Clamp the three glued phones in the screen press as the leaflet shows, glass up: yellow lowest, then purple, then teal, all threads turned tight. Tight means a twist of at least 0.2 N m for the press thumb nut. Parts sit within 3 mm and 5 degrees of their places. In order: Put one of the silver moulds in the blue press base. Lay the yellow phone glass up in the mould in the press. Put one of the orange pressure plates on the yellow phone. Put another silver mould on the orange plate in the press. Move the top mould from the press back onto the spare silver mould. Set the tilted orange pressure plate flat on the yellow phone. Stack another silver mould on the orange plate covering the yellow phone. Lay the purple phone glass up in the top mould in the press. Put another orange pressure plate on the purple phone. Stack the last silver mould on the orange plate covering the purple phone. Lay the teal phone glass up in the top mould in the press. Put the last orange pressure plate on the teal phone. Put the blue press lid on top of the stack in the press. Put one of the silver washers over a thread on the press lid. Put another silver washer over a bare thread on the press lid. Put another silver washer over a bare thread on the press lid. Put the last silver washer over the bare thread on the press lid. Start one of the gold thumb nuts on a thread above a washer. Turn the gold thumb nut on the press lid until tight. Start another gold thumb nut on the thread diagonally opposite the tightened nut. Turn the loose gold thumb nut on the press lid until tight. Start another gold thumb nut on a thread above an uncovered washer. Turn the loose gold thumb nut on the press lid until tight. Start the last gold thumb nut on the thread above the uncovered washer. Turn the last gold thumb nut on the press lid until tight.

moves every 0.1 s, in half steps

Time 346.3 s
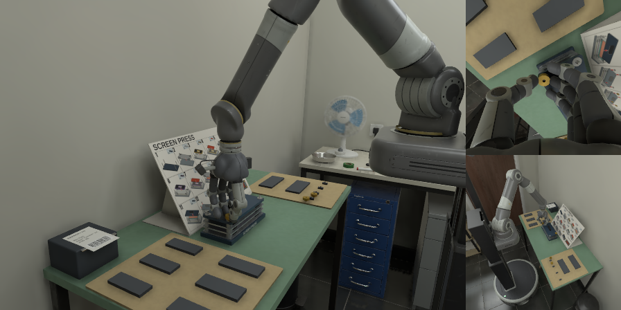C515 R498598469501600500463500593020t500478676i530516676m500522678r470517677e548449440

R500500502500612502500m500493498
R500500502502612500500
R500500502502612500500t500506498
R502500502500612500500m500494498
R502500502500610500500r500501500
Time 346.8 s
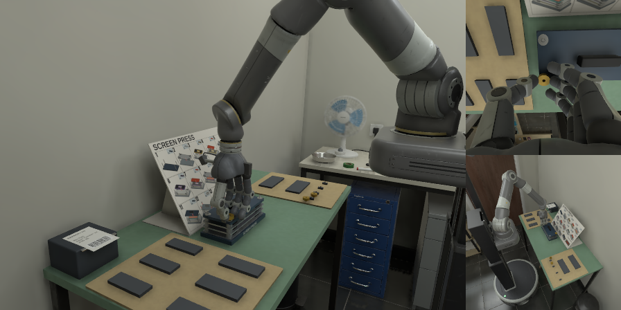C515 R498598469500600500566500575020t500478676i530516676m500522678r470516677e548457425

R502500502500610500500
R502500502500612500500t500505498
R502500500500612500500e502548445
R504500499500612498500
R504500499500610498500
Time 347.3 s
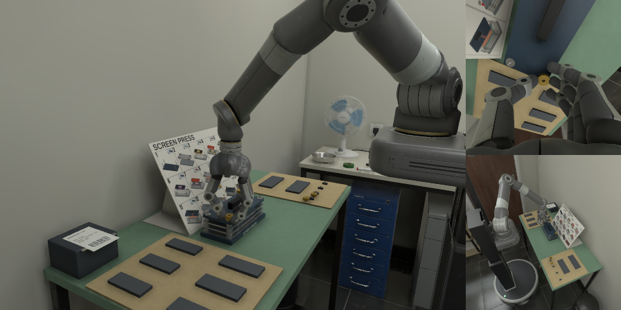C515 R498598470500600500597500476021t500478676i530516676m500522678r470517677e548468410

R502500500500606500500t500507498m500494498r500499500
R502500500500596500500
R502500498500582500500t500508498
R502500498500552500500
Rt500507498
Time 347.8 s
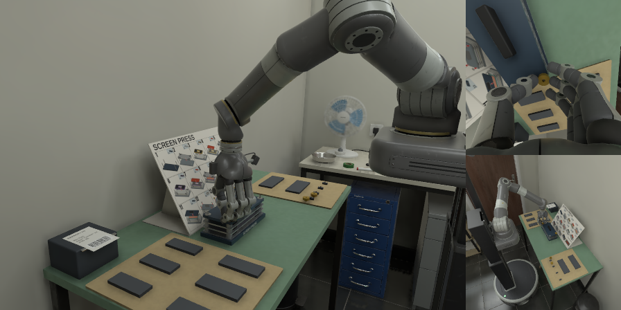C515 R498598470500600500557500418020t500478676i530516676m500522678r470516677e549478402

R502500500500502498500t500506498
Rr500501500
Rt500505498
Ri500501501m500495499
Rt500504499m500496499
R502498498500484500500t500502499m500498499
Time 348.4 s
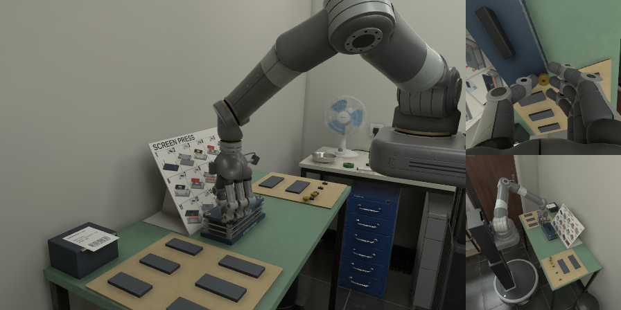C515 R498598470500600500559500419021t500478676i530517677m500522678r470517677e549479402

R502496498500464500500t500499500i500500499m500501500
R500498500500436500500t500498500i500501499m500502500r500502500
R500500500498408500500t500497500i500503499m500504500r500503500
R500500500500394500500t500496500i500504500m500504500r500504500
R500498500500392500500m500502500e497458537
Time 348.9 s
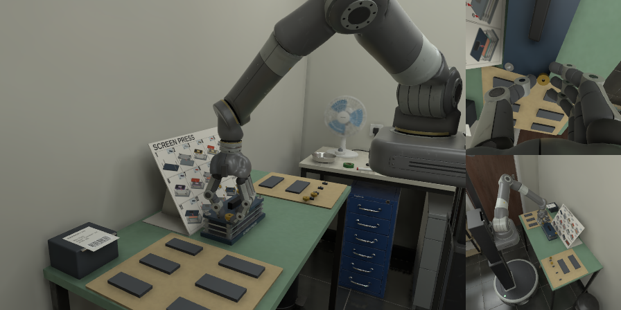C515 R498598469500600500599500483028t500474676i530519676m500525678r470520677e549469409

R502498500500394500500i500504501r500503501
R500498500500394500500i500504501r500503501
R500500502500394500500i500504501r500503501
R500500500500394500500
R500498500500394500500i500502501
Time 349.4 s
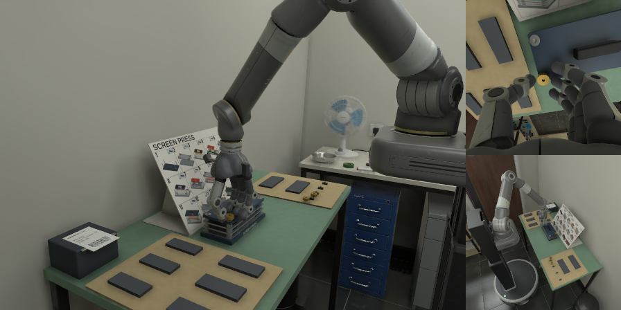C515 R498598469500600500564500576030t500472676i530524677m500525678r470524678e548458422

R500498500500394500500r500501500
R500500500500394500500
R502500500502394500500r500501500
R502498500502394500500
R502500500500394500500e502482544
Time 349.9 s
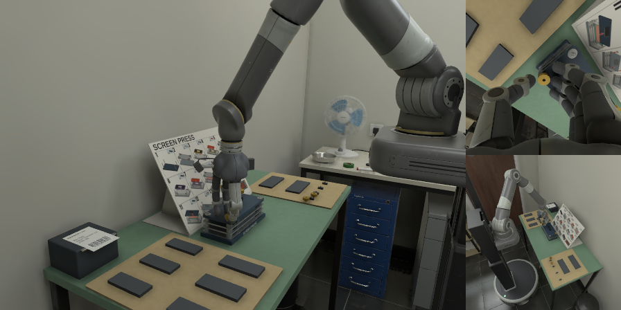C515 R498598469499600501467499594030t500472676i530525678m500525678r470525678e548450436

R500500502500396500500
R500500500502396500500
R502502500502394502500
R502502502501394504500
R502502502500406502500
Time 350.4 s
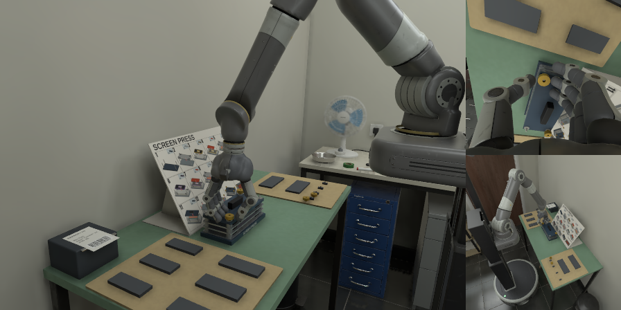C515 R498598469497600501405497530030t500472676i530525678m500525678r470525678e549445450

R502502502500422502500
R502502500498452502500
R500500502498482500500
R500500502500498500500
hold
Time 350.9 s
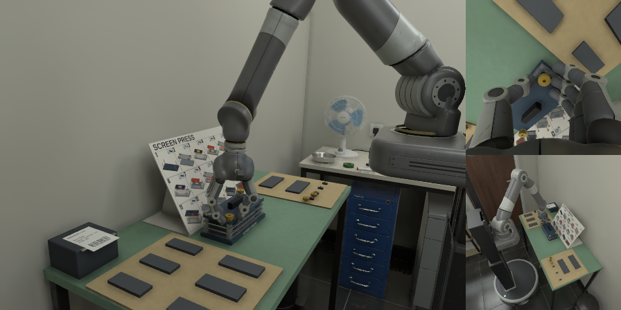C515 R498599470496600500401496490030t500472676i530525678m500525678r470525678e550444457

hold
hold
Rt500508500i500493500m500493500r500494500
Rt500512500i500488500m500488500r500488500
Rt500503499i500499500m500499500r500499500
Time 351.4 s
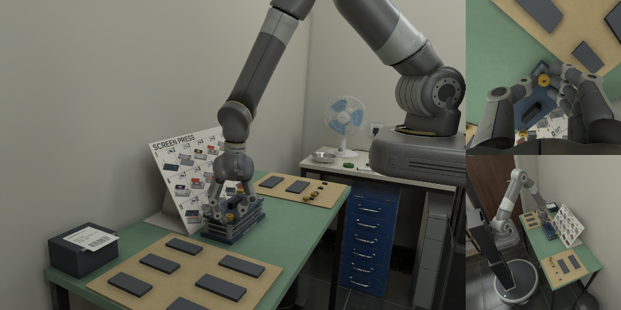C515 R498599470495600500401495491020t500479677i530518678m500522679r470518678e550444457

Rt500505497i500500499m500498498r500500499
Rt500512493i500498497m500493496r500498497
R500500500t500519491i500492496m500488495r500492496
R500498500500508500500t500517492
R498498498500532500500t500517493i500493498m500485495r500494498
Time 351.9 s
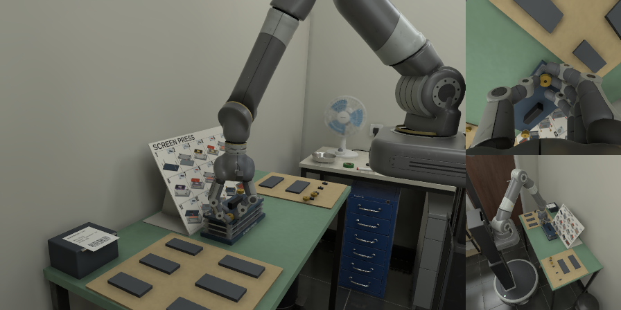C515 R499599470496600500400496497019t500482674i530513674m500524678r470513674e550444456

R495498497500554500500m500484495r500497500
R496498499500570500500m500483495r500498500
R496498499500578500500r500498500
R496498499500582500500t500516494m500482495
R496498499500582500500i500499500
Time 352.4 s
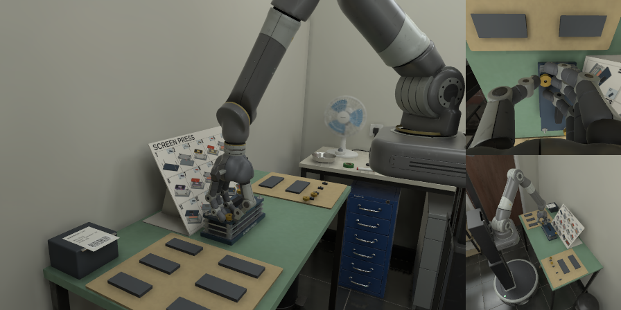C515 R499599469497600502422496562018t500483674i530509674m500524678r470510674e549446446

R496498501502582500500r500499500e499518439
R496498501502582500500t500517493i500498500m500481494r500499500
R496498501500582500500
R496498503500582500500m500480493r500499500
R497498505502582500500
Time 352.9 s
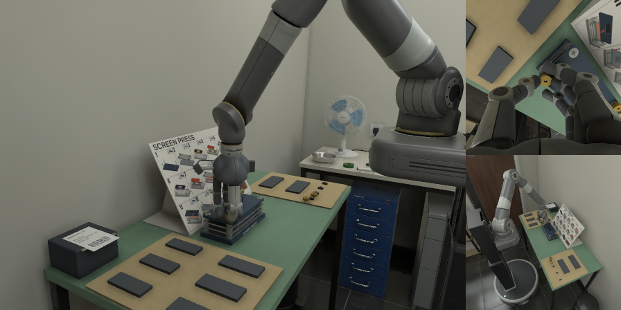C515 R498599468500600504488496599018t500483675i530507674m500524679r470508674e549452432

R499498504502582500500
R499500504500582502500
R499498504500582502500e498530456
R501498504500582500500
R501500506500582500500
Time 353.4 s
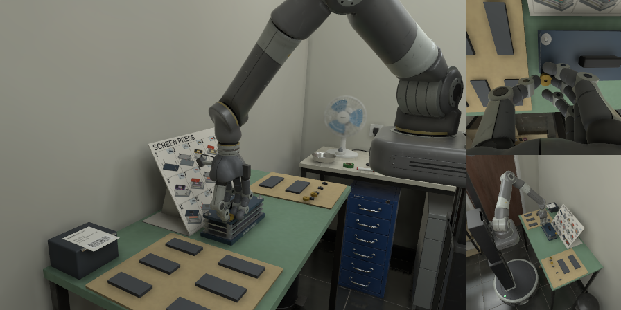C515 R497599468502600504555496583018t500483675i530507674m500524679r470508674e548459420

R501500506500582500500
R501498506500582500500
R503500506500584498500
R505500505500584498500i500499500m500478493r500499500
R505500505500584500500
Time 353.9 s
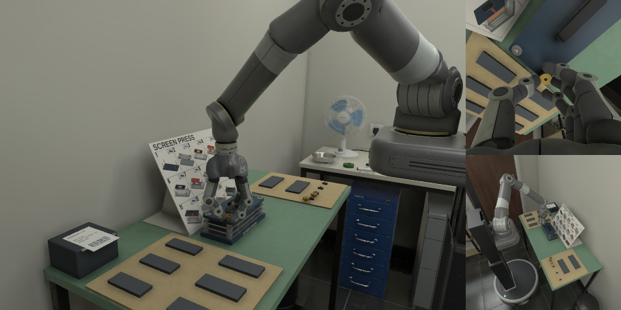C515 R497599468504600500599496513017t500483675i530507674m500523679r470508674e547468412

R503500510502582500500t500518493m500479493
R506500511502582498500e498540472
R508500511500584498500
R507502505500584500500
R509502507502578500500
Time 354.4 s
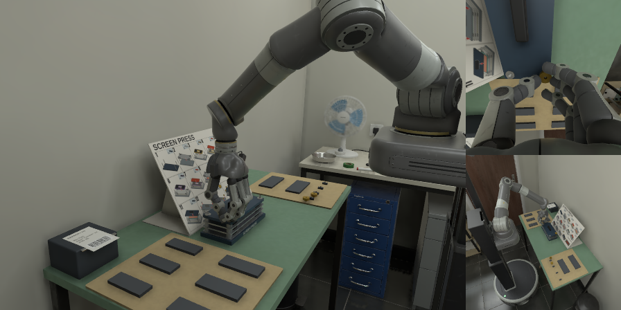C515 R496598469503600497579496439015t500484675i530506674m500522679r470507674e547477405

R511502508500568498500t500516493i500501500
R514504510500552498500t500515493m500482493r500501500
R516504510502528498500t500517492i500501501m500486496
hold
Rm500486495
Rr500500501
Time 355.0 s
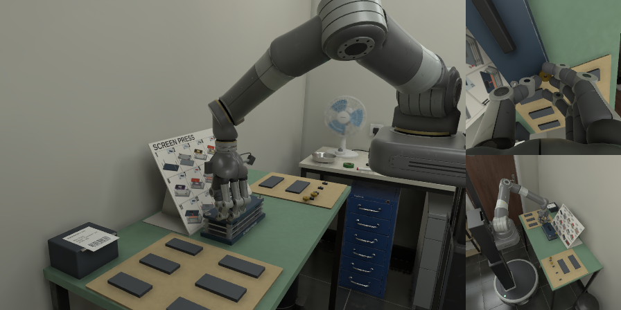C515 R495598469501600496557496418014t500485674i530506674m500522679r470508675e547481403

Rm500486495
hold
R502498502500500500500
Rt500515493
Rt500516493i500499500m500484495r500499500
hold
Rt500508497i500499500
Rr500499500
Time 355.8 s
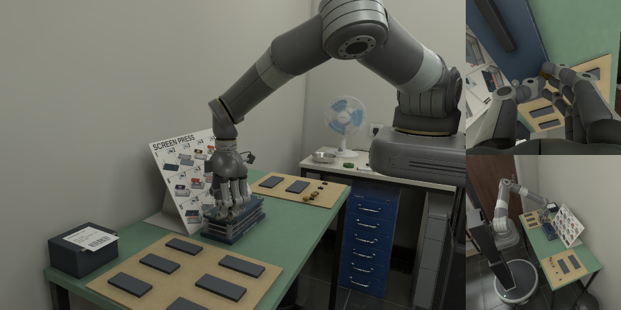C515 R495597469501600496557497418004t500493671i530506674m500520679r470507675e547481403

R500500500500500500500t500508497
Rr500499500
Rt500509496i500499500r500499500
Rt500509496m500487496r500499500
R500500500r500499500
Rt500510496i500499500m500486496r500499500
Rt500509496
hold
R502502500
R510508503500500498500t500503498i500504501m500491497r500504501
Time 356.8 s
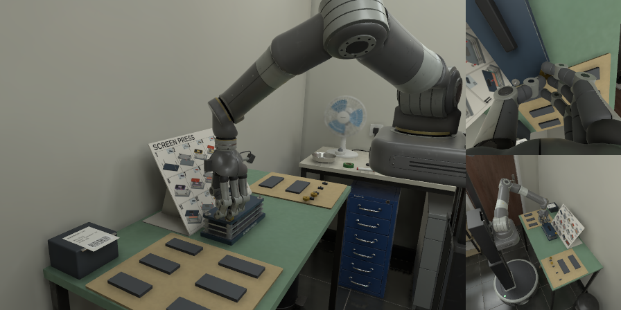C515 R495597469501600496557497418002t500493673i530505674m500518679r470505675e547481403

R519512505499500496500t500490502i500513503m500500499r500513503
R521514507t500481503i500520503m500507499r500519503
Rt500479504i500517503m500509500r500516503
Rt500478504m500510500r500510501
Rt500479504m500505500
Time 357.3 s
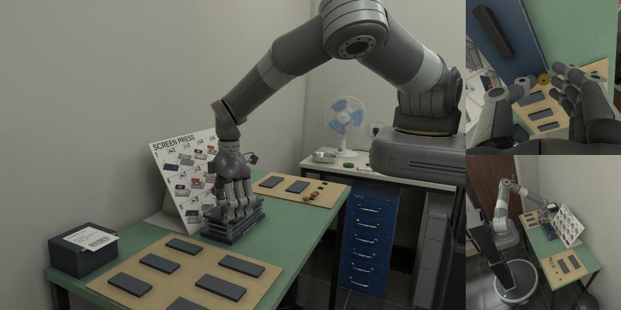C515 R497598470502600496557496418030t500473676i530525678m500526678r470525678e547481403

Rt500490502m500501500
Rt500499501i500501500
Rt500503500
hold
R500500500t500504499
hold
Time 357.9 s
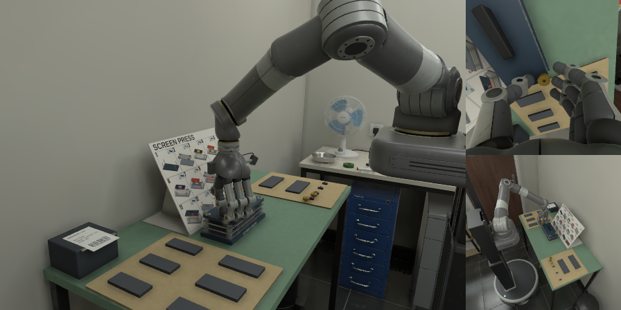C515 R497598470503600496557495418033t500470676i530526678m500526678r470526678e547481403

R500498500
R500494502
R507478507
R516462516500496500500
R536462539500472500500
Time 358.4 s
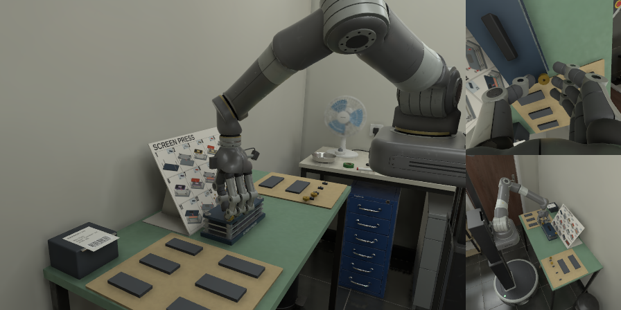C515 R499594471502600496558496419032t500472676i530526678m500526678r470526678e548477404

R556472563500446500500
R563486572500428500500
R565496569502418500500
R562500564502414500500
R557500560500412500500
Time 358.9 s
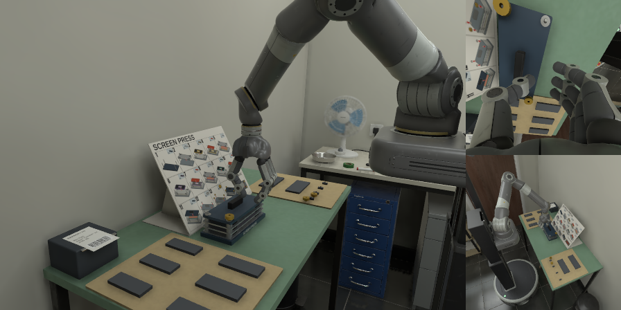C515 R514590488504600499594496466031t500472676i530526678m500526678r470526678e547461419

R555500559500412502500
R553498557500410502500
R551498555500410500500
R548500554500412500500
R548500552500412500500
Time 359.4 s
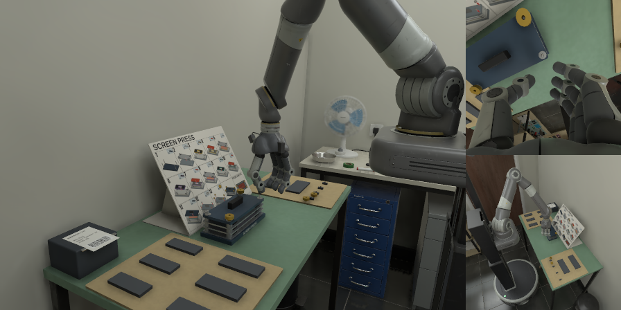C515 R530590505502600501582498557031t500472676i530526678m500526678r470526678e549446443

R550498551500412500500e522464582
R550498553500412500500e524468583
R548500554500412500500e531470588
R553500555498410500500e536474592
R555498557498410500500
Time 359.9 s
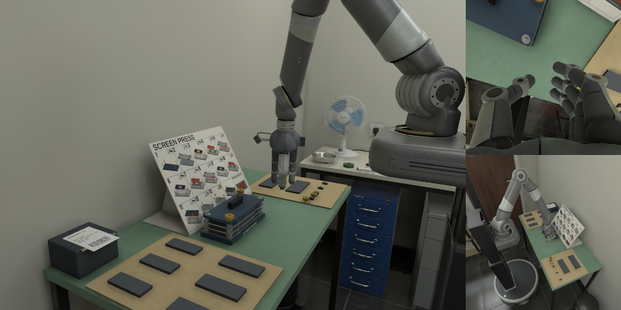C515 R544590520500600501509499600031t500472676i530526678m500526678r470526678e558437468

R555500559498412500500
R555502561500414500500
R556506563500416500500
R558512562500422498500
R558518562500430498500
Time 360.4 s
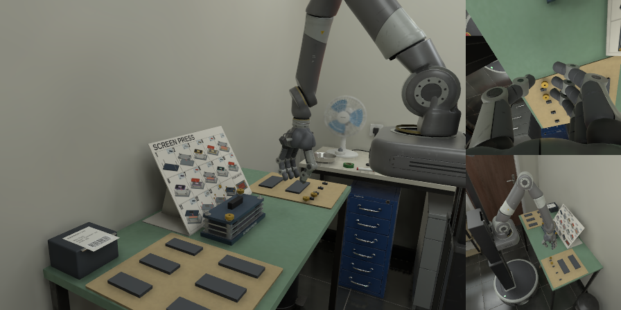C515 R560592537500600501433500575031t500472676i530526678m500526678r470526678e570435492

R555536561500444500500
R553554555500462500500
R536558537500480500500
R514548516500494500500
R504528501
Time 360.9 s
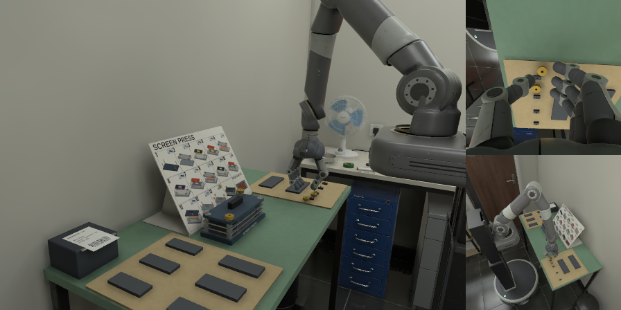C515 R571605549500600499413500550031t500472676i530526678m500526678r470526678e575444513

R500510500
hold
hold
hold
hold
hold
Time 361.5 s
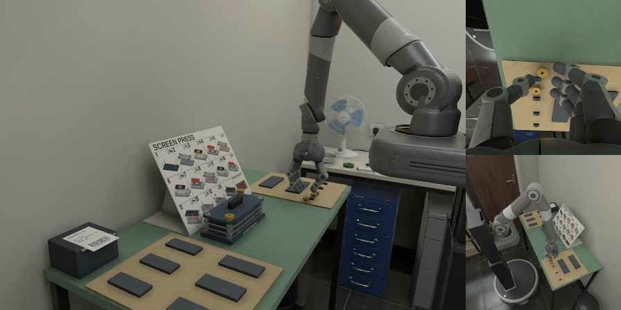C515 R571606549500600500413500550031t500472676i530526678m500526678r470526678e575444514

R500520498
R500538498
R500536500
R500522500
R502514498
